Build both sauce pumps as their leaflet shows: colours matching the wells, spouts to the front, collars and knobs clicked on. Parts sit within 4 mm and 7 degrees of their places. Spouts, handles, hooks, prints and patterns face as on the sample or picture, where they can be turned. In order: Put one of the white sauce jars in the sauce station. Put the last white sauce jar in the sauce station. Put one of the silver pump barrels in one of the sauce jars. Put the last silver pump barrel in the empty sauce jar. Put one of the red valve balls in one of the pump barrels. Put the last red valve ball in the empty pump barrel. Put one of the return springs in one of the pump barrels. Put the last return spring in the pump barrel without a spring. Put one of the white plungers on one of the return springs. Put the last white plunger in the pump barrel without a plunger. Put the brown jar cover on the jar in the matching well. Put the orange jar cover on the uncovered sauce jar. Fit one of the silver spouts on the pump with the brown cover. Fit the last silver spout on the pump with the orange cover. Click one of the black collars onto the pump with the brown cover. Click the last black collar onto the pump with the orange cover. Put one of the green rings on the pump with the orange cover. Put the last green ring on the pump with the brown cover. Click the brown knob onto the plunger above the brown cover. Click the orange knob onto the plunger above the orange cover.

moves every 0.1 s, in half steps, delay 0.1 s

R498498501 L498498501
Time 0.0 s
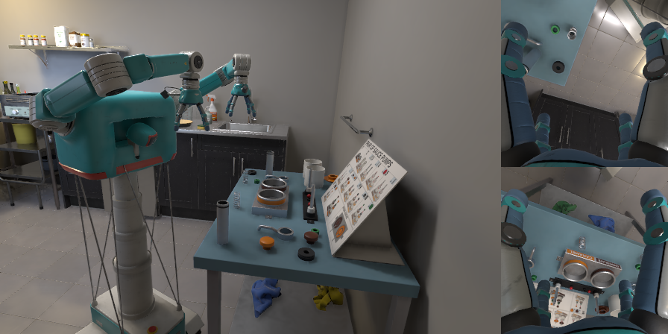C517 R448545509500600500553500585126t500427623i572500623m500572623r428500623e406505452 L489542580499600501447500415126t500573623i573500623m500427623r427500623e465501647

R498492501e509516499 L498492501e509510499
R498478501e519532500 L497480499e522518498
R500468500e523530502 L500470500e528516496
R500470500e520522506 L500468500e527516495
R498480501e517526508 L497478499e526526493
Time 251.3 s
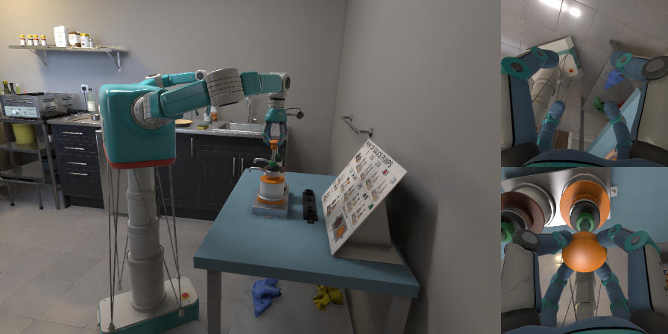C517 R524558516500600500412500452036t500475622i524500622m500524622r476500622e482509457 L427558695499600500553500585070t500542623i541500623m500459623r458500623e357516700

hold
R497498499
R497510499
R499522498
R499526498498500501500
R499524498
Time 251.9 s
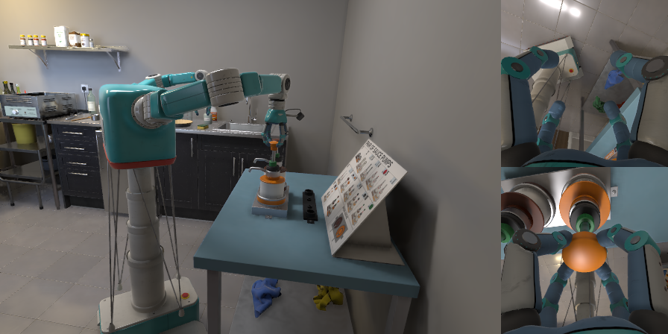C517 R524561516500600500412500452036t500475622i524500622m500524622r476500622e482511457 L427558695499600500553500585070t500542623i541500623m500459623r458500623e357516700

R497512499
R497502499
hold
hold
Rt500521489i470500483m500470483r529500484
R497500499t500499500i499500500m500499500r501500500
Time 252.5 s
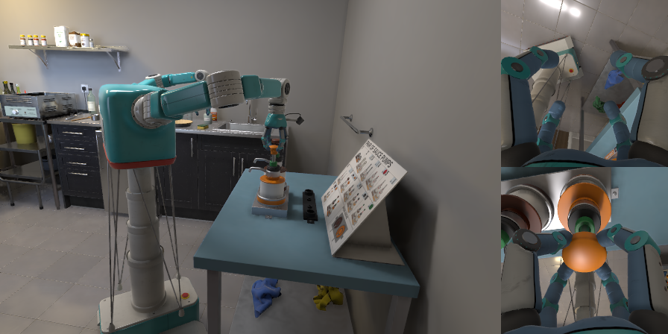C517 R524564516500600500412500452039t500473622i526500622m500526623r474500622e482511457 L427558695499600500553500585070t500542623i541500623m500459623r458500623e357516700

Rt500499500i501500500m500501500r499500500
R499500498t500498500i502500500m500502500r498500500
Rt500497500i502500500m500502500r498500500
Rt500492500i508500500m500509500r492500500
Rt500489500i511500500m500511500r489500500
Rt500493501i509500501r491500501
Ri505500501m500505501
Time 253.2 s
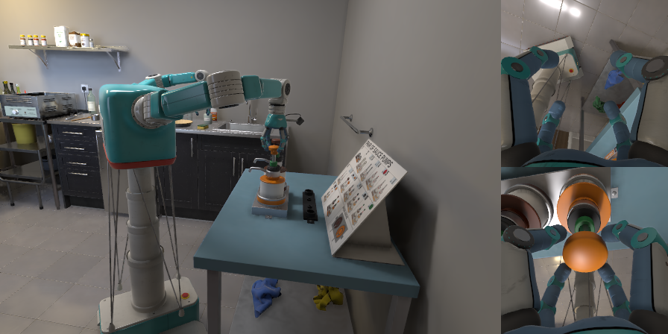C517 R524564516500600500412500452060t500463622i536500622m500536623r464500623e483511457 L427558695499600500553500585070t500542623i541500623m500459623r458500623e357516700

R500492500t500496501i505500501m500505501r495500501
R500470500t500488500i512500500m500512500r488500500
R502444503t500481500i518500500m500518500r481500500
R517422515t500485500
R534412528
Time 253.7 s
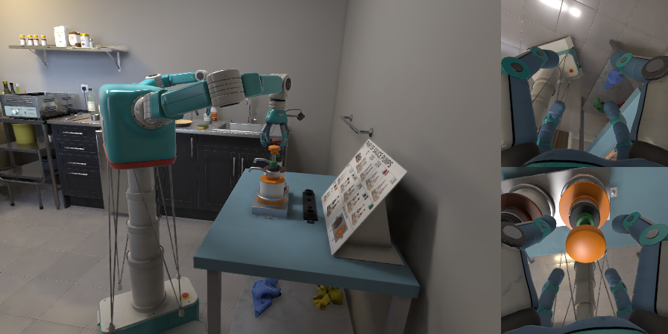C517 R526554518500600500412500452093t500446623i552500624m500553624r447500624e484509459 L427558695499600500553500585070t500542623i541500623m500459623r458500623e357516700

R550412542
R556424547i502500500e535476582
R549442540e524478572
R535460530
R519478514
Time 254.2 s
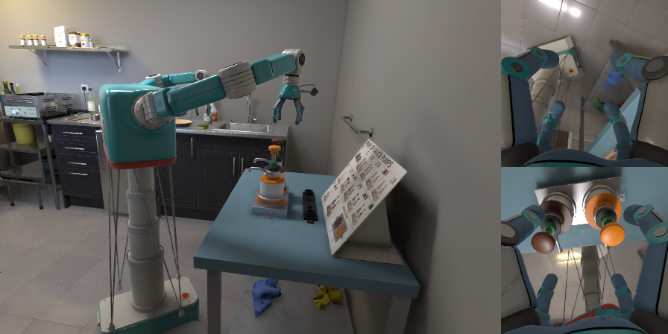C517 R539536528499600500412499452099t500444623i557500623m500556623r443500623e491504478 L427558696499600500553500585070t500542623i541500623m500459623r458500623e357516700

hold
hold
hold
R497498499
hold
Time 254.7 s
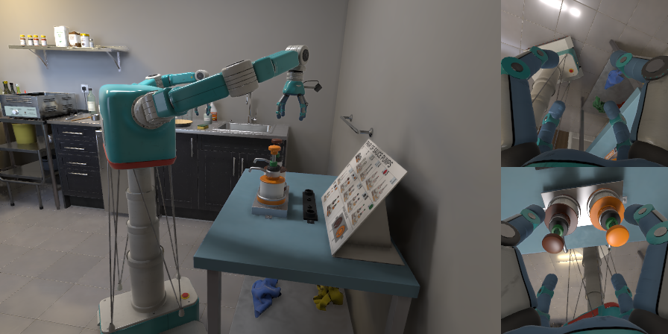C517 R540535529500600500412500452099t500444623i557500623m500556623r443500623e492503479 L427558695499600500553500585070t500542623i541500623m500459623r458500623e357516700

hold
hold
hold
hold
hold
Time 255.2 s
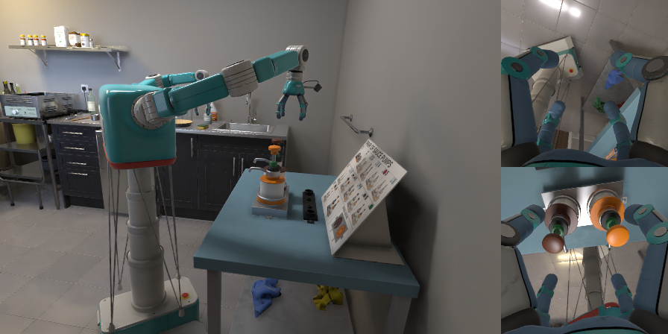C517 R540535529500600500412500452099t500444623i557500623m500556623r443500623e492503479 L427558695499600500553500585070t500542623i541500623m500459623r458500623e357516700

hold
hold
hold
hold
hold
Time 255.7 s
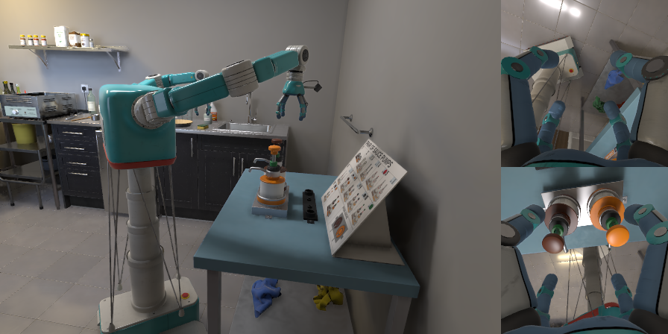C517 R540535529500600500412500452099t500444623i557500623m500556623r443500623e492503479 L427558695499600500553500585070t500542623i541500623m500459623r458500623e357516700

done
